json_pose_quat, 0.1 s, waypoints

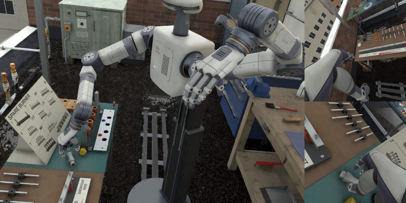R 582 -13 914, -14 10 -99, 99 -4 -14, 23, tips 15 20 124, 15 74 126, 7 43 74, -10 40 66, -21 39 59. L 348 534 1495, 0 0 -100, -100 0 0, 96, tips 15 12 123, 21 -106 124, 4 -106 125, -13 -107 122, -28 -104 102. Base. Camera 799 984 1832, -47 -72 -52, -87 49 10
{"right": {"position": [0.582, -0.013, 0.914], "rotation": [0.085, -0.721, -0.688, 0.014], "gripper": 0.023, "thumb": [0.015, 0.020, 0.124], "index": [0.015, 0.074, 0.126], "middle": [0.007, 0.043, 0.074], "ring": [-0.010, 0.040, 0.066], "little": [-0.021, 0.039, 0.059]}, "left": {"position": [0.348, 0.534, 1.495], "rotation": [0.000, -0.707, 0.707, 0.000], "gripper": 0.096, "thumb": [0.015, 0.012, 0.123], "index": [0.021, -0.106, 0.124], "middle": [0.004, -0.106, 0.125], "ring": [-0.013, -0.107, 0.122], "little": [-0.028, -0.104, 0.102]}, "base": [0.000, 0.000, 0.000]}

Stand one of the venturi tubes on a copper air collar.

{"right": {"position": [0.581, -0.007, 0.914], "rotation": [0.043, -0.722, -0.690, 0.036], "gripper": 0.022, "index": [0.014, 0.073, 0.126], "middle": [0.007, 0.043, 0.072], "ring": [-0.010, 0.041, 0.065], "little": [-0.021, 0.039, 0.058]}}
